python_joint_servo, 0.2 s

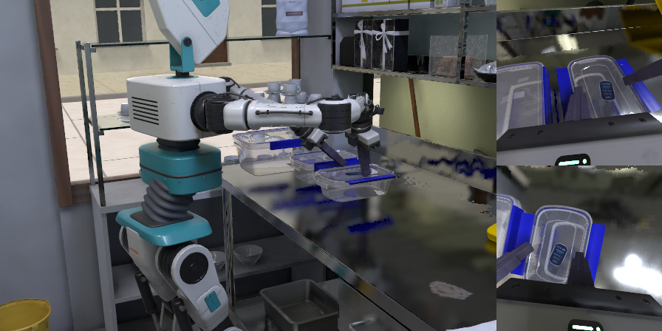R joints 91 59 -93 93 87 -69 48, 567 -310 98, 31 13 -94, -20 -96 -20, 0. L joints 91 -3 -105 76 51 -49 80, 598 -172 99, 62 -38 -68, -40 -91 15, 0. Torso joints 373. Camera -808 -1502 592, 58 78 -25, 80 -60 -3
right.servo_j([1.592, 1.022, -1.621, 1.616, 1.512, -1.203, 0.839])
right.gripper.move(0.000)
left.servo_j([1.596, -0.052, -1.841, 1.321, 0.886, -0.849, 1.400])
left.gripper.move(0.000)
torso.move(0.373)

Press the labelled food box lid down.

right.servo_j([1.586, 1.018, -1.624, 1.607, 1.516, -1.202, 0.833])
left.servo_j([1.590, -0.055, -1.844, 1.311, 0.896, -0.844, 1.390])
torso.move(0.372)
